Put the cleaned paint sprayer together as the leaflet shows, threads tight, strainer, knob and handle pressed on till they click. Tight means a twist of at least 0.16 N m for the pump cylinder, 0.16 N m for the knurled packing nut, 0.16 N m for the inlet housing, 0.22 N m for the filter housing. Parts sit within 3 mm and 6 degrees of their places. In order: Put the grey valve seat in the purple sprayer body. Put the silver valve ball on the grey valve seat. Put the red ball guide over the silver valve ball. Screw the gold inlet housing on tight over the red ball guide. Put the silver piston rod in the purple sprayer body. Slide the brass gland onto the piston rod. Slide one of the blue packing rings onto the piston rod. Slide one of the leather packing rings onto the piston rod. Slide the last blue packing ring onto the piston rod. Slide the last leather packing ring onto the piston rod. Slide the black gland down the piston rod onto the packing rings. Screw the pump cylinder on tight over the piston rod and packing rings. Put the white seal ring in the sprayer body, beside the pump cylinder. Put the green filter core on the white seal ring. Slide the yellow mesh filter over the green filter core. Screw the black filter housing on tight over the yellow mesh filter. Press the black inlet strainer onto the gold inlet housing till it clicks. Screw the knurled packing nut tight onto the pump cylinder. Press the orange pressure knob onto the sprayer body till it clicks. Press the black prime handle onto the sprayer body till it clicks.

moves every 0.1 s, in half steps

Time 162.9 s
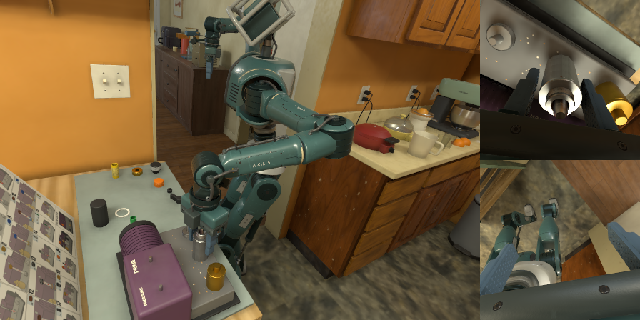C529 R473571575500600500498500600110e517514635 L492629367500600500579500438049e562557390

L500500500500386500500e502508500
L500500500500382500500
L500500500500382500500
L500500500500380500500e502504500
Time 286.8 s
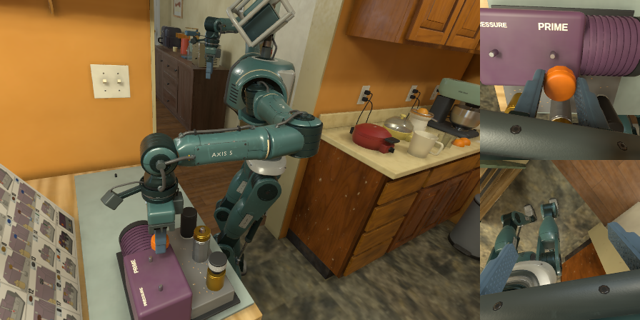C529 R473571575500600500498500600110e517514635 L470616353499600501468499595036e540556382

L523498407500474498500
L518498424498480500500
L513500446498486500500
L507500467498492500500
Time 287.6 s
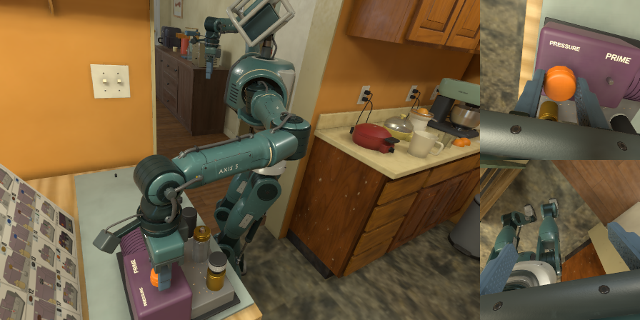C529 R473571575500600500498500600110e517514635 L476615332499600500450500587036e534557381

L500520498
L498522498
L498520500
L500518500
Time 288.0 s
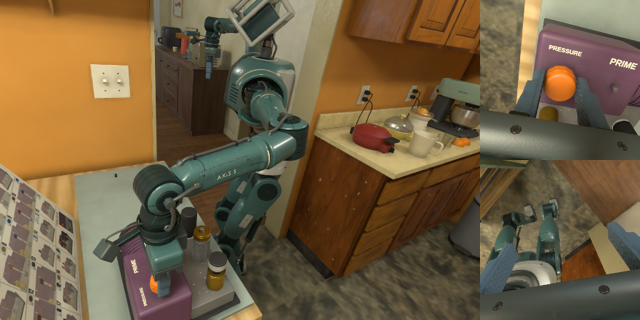C529 R473571575500600500498500600110e517514635 L476620332500600500450500587036e533557381

L500516500
L500514500
L500514500
L500514500
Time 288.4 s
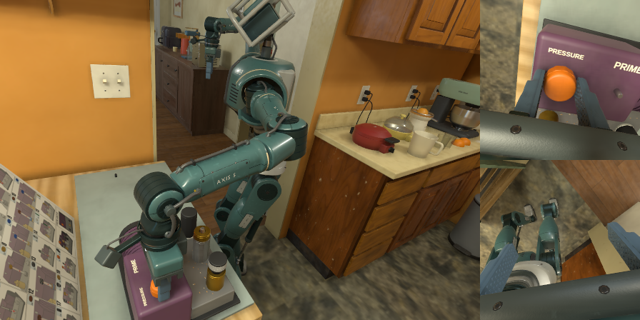C529 R473571575500600500498500600110e517514635 L476623332500600500450500587036e533557381

L500512500
L500510500
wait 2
L500508500
L500504500
L500500500
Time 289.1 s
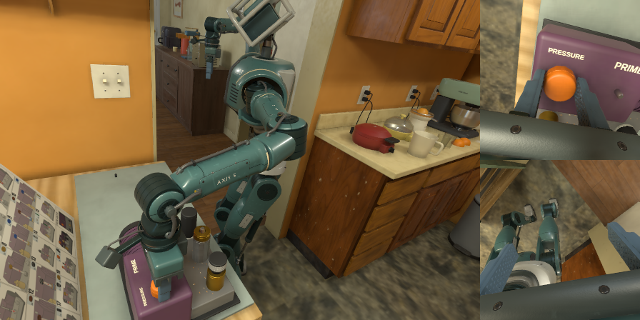C529 R473571575500600500498500600110e517514635 L476623332499600500450500587036e533557381

L500496500
hold
hold
L500498500
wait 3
L500500500
hold
hold
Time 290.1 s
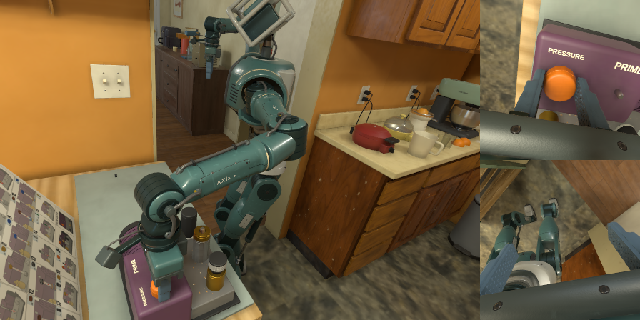C529 R473571575500600500498500600110e517514635 L476623332500600500450500587036e533557381

hold
L500500500500500500514
L500498500500500500513
L500496500
hold
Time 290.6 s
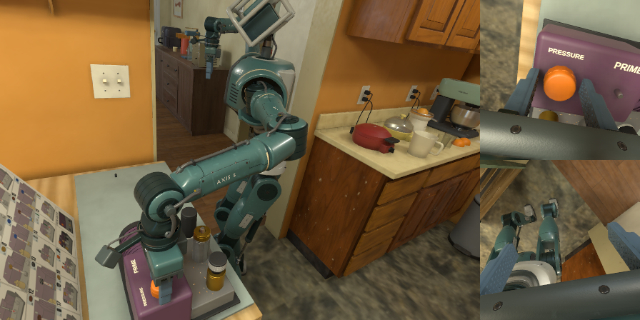C529 R473571575500600500498500600110e517514635 L476623332500600500450500587049e533557381

hold
L500490500
L500476502500500500514
L497466524500496500500
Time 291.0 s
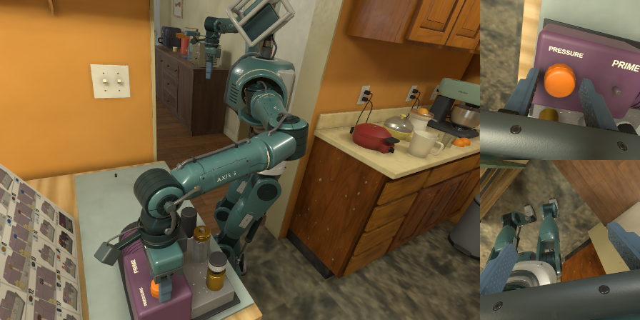C529 R473571575500600500498500600110e517514635 L476620332500600500450500587049e533557381

L494462557500490500500
L491470585500484500500
L488486600502482500500
L487498608502482500500
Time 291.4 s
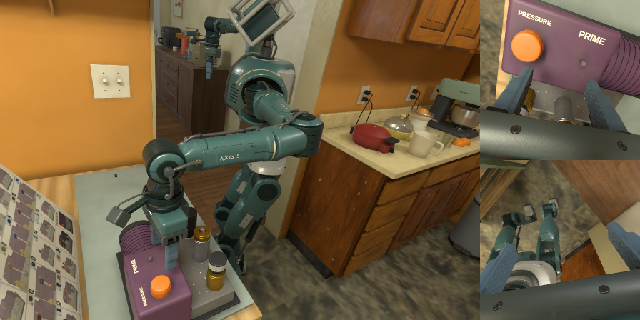C529 R473571575500600500498500600110e517514635 L474614348499600499442500582063e541555382

L487502610502482500500e529496507
L487502612502482500500e517500504
L487502612502482500500e512504503
L487502612502480500500
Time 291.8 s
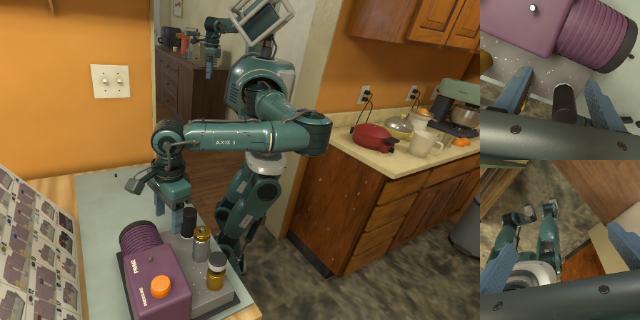C529 R473571575500600500498500600110e517514635 L471614371500600499432500573063e546555383

L487502610502480500500
L487506610502482500500
L487512610502482500500
L489524608502482500500
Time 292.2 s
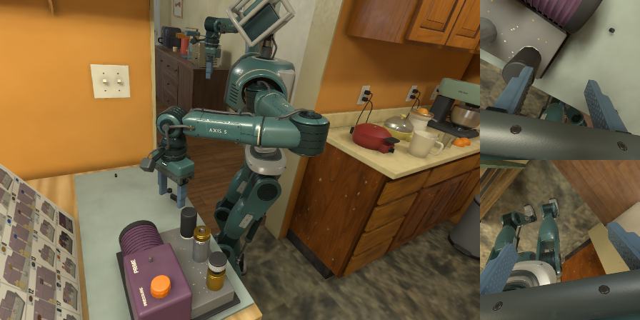C529 R473571575500600500498500600110e517514635 L468616394500600499422500563063e543554383

L489538604502484500500
L488550598502484500500
L490558594502484500500
L489562590502484500500
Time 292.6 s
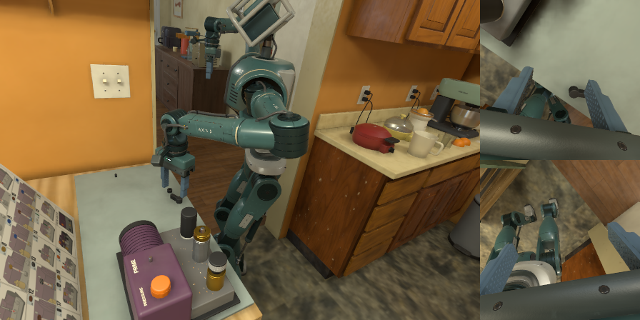C529 R473571575500600500498500600110e517514635 L466625415500600500415500553063e531557380

L489562590500486500500
L490556581500486500500
L493548571502488500500
L495536551502490502500
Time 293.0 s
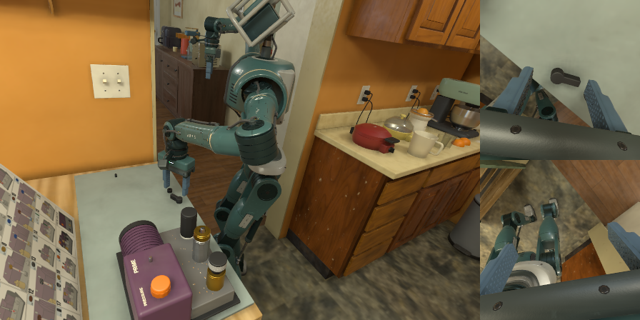C529 R473571575500600500498500600110e517514635 L464637432500600500410500544063e515563381

L497522532500494502500
L498510518
hold
hold
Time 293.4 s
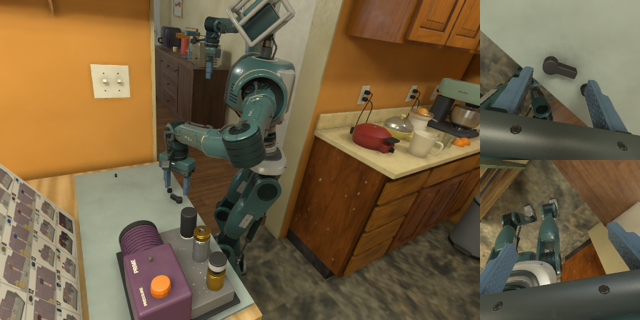C529 R473571575500600500498500600110e517514635 L463640437500600500409500542063e511565381

hold
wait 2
L498500498
hold
hold
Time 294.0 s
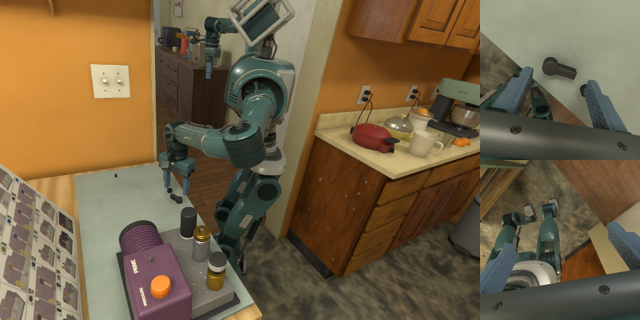C529 R473571575500600500498500600110e517514635 L463640437500600501409499542063e511565381

L500502500
L500514500
L500530500
L502540500
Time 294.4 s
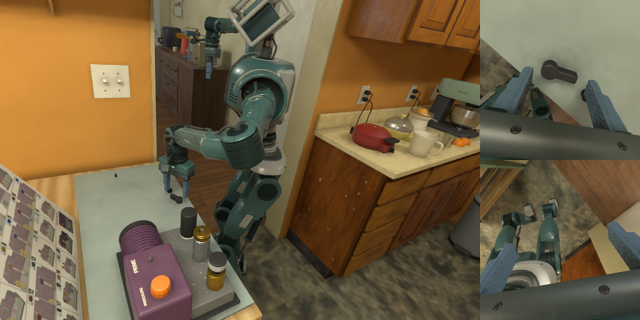C529 R473571575500600500498500600110e517514635 L463644437500600501409499542063e510566382

L500542500e486508503
L502534500e486502503
L500520500500502500500e494502501
L500508500
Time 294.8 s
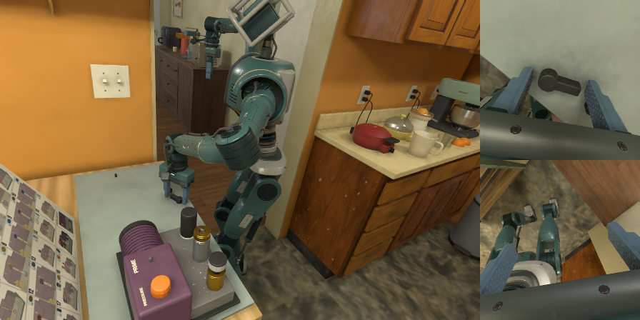C529 R473571575500600500498500600110e517514635 L463650437500600501409499542063e508567382

hold
hold
L500500500500500500475
hold
hold
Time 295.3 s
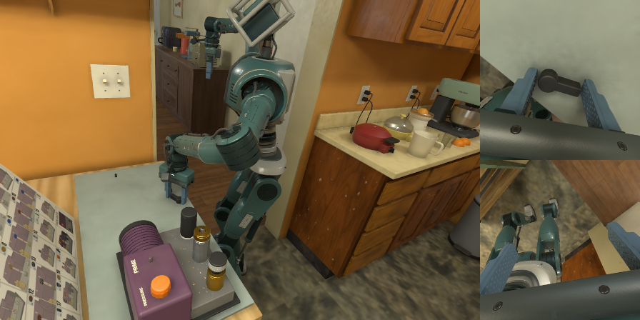C529 R473571575500600500498500600110e517514635 L463651437500600501410500543049e508568382

hold
hold
hold
L500484500
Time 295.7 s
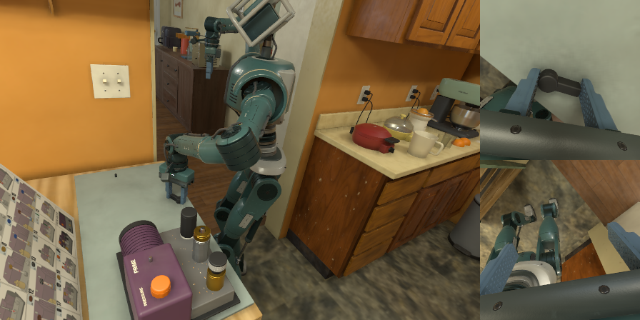C529 R473571575500600500498500600110e517514635 L463650437500600501410500543048e508568382

L500464498
L501436490500504500500
L501416474500514500500
L504418445500536500500
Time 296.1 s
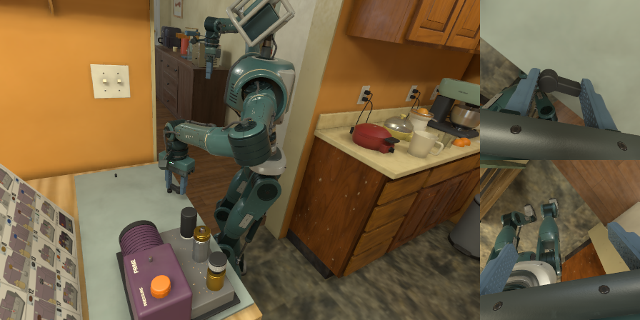C529 R473571575500600500498500600110e517514635 L463636433499600501413499550048e513563381

L506432421500558498500
L506442405500568498500
L506444403500568500500
L508444401500564500500
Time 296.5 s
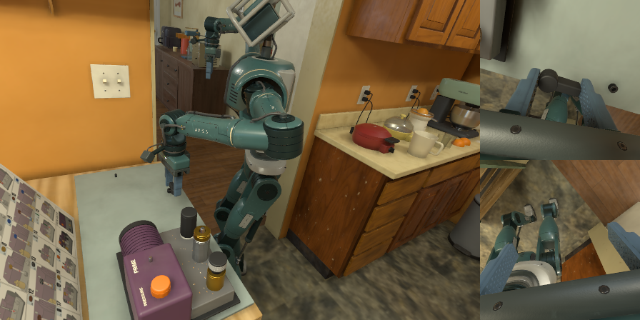C529 R473571575500600500498500600110e517514635 L465623413500600501446499584048e530557380

L506446403498560500500e555492506
L505452411498562500500e543502506
L504462419498566500500
L505478415498568500500
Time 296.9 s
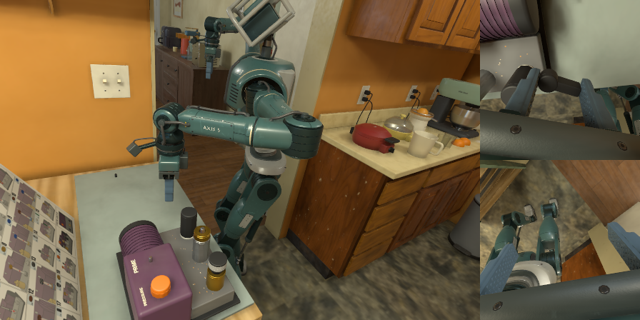C529 R473571575500600500498500600110e517514635 L466614395499600501489499599048e540556382

L506494403498568500500
L507502395500572500500
L507502391500576500500
L507504389498576500500
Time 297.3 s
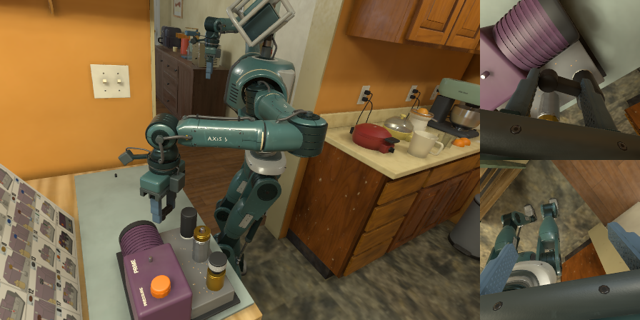C529 R473571575500600500498500600110e517514635 L468614375500600502534499594048e543555382

L507506391496574500500
L506506403498566500500
L504504419498556500500
L502504443498542500500
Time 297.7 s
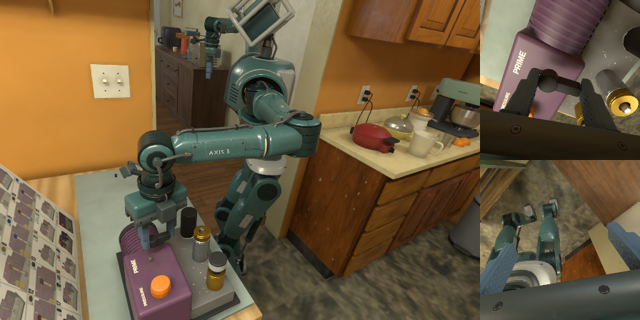C529 R473571575500600500498500600110e517514635 L469615353500600501576499565048e539555382

L500502466498526500500
L500502484498512500500
L499500494
hold
hold
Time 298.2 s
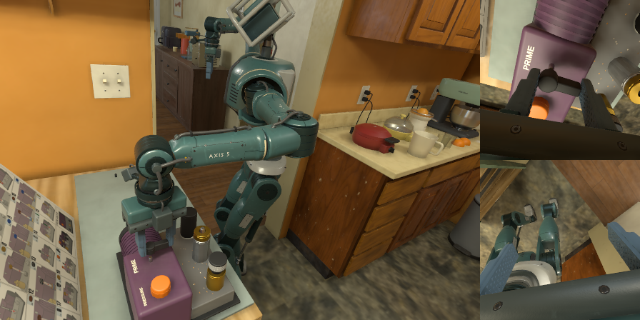C529 R473571575500600500498500600110e517514635 L469615350500600500581500559048e538555381

L498510502
L498520502
L500524502
L500520500e502508500
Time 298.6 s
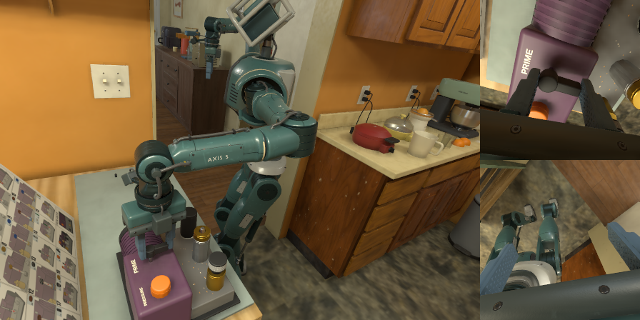C529 R473571575500600500498500600110e517514635 L469619350500600500581500559048e537555381

L500516500
L500516500
L500516500
L500518500
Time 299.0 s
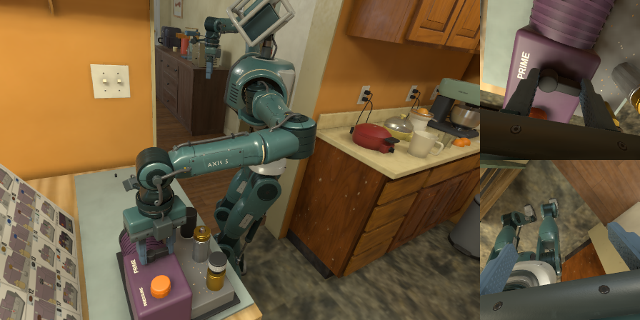C529 R473571575500600500498500600110e517514635 L469622350500600500581500559048e537556381

L500516500
L500512500
L498512498
hold
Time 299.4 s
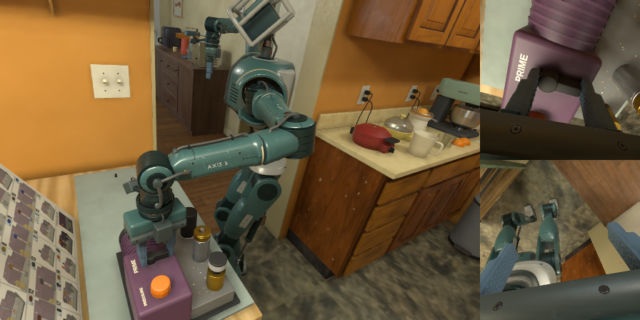C529 R473571575500600500498500600110e517514635 L470623350500600500581500559048e537556381

hold
hold
L498508498
L498504498
L498502498
L498498498
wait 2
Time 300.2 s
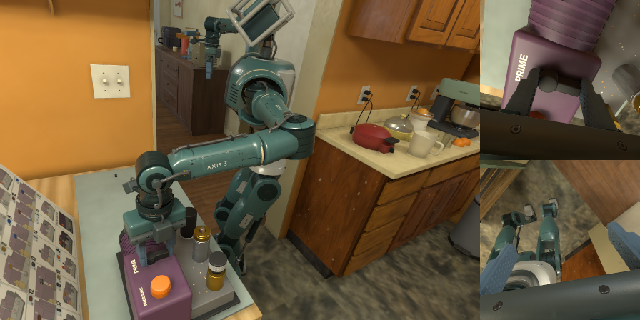C529 R473571575500600500498500600110e517514635 L470623350500600500581499559048e537556381

hold
L500500500500500500500
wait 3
L500500500500500500515
L500500500500500500512
hold
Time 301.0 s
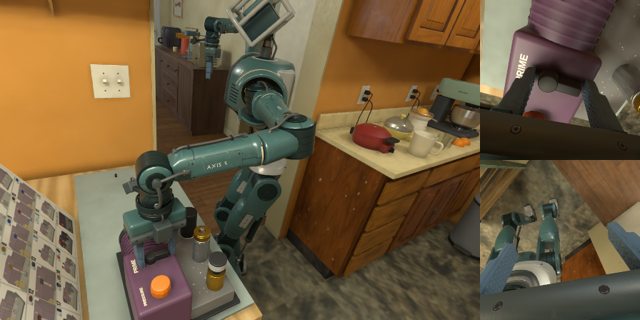C529 R473571575500600500498500600110e517514635 L469623350500600500581499559058e537556381

hold
L500494500
L498480498
L498462500500502502500
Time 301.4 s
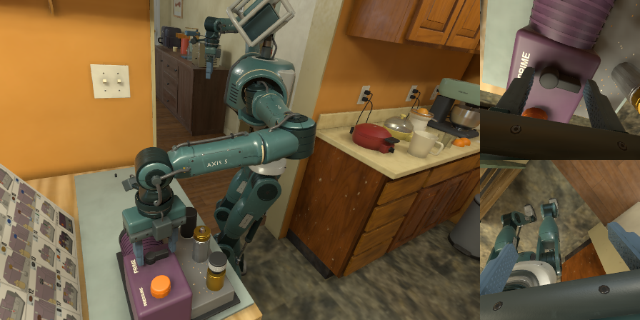C529 R473571575500600500498500600110e517514635 L469622350500600500581500559060e537556381

L502446504
L507438513500500500510
L515438531
L525440550
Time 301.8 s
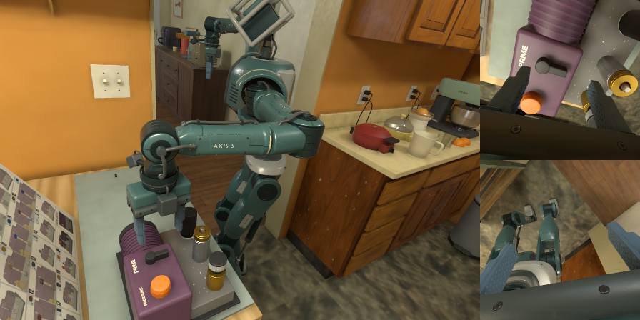C529 R473571575500600500498500600110e517514635 L471608355500600500581500559070e541555382

L537442571
L545446584e560496518
L547448588e554500519
L543450584e546502517
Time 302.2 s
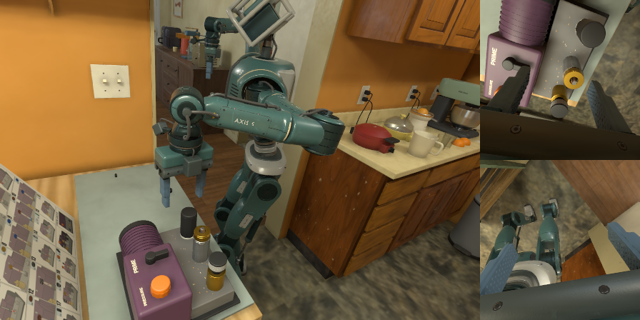C529 R473571575500600500498500600110e517514635 L479597369499600499581501559070e552554386

L538456574e542492518
L530466559e532476517
L520478540e519476512
L510486523e511484507
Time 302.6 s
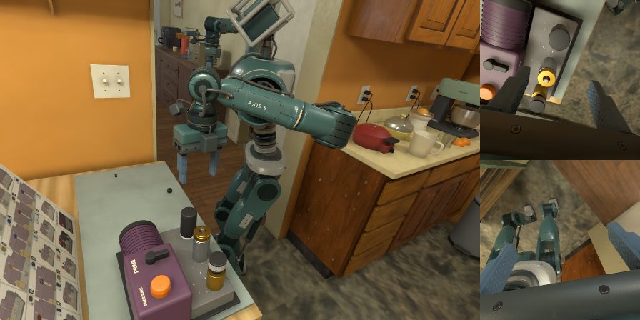C529 R473571575500600500498500600110e517514635 L486590383500600500581500559070e559551389

L505494510
hold
L500502500500500500500
hold
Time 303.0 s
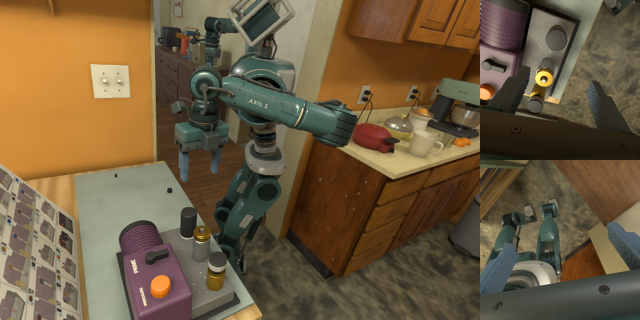C529 R473571575500600500498500600110e517514635 L486589383500600500581500559070e560550390

L500500500
hold
hold
hold
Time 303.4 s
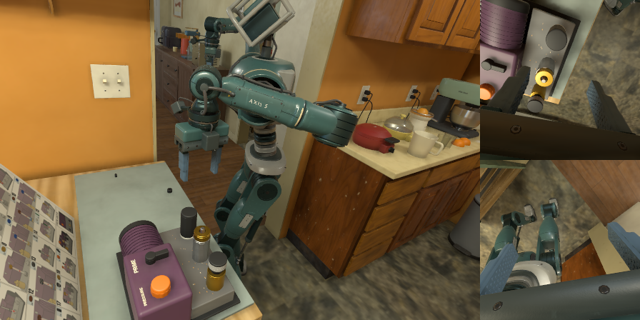C529 R473571575500600500498500600110e517514635 L486589383500600500581500559070e560550390

done
